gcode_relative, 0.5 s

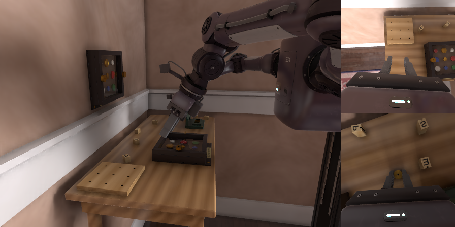R 571 -349 16, 46 -11 -88, -24 -97 0, 23. L 479 201 190, 49 -8 -87, -15 -99 1, 34. Base. Camera 368 771 383, 17 -95 -25, -98 -17 0

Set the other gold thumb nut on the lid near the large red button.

T1 G91 G1 X-3.5 Y7.1 Z61.5 A0.1 B0.1 C0.5 S0.0
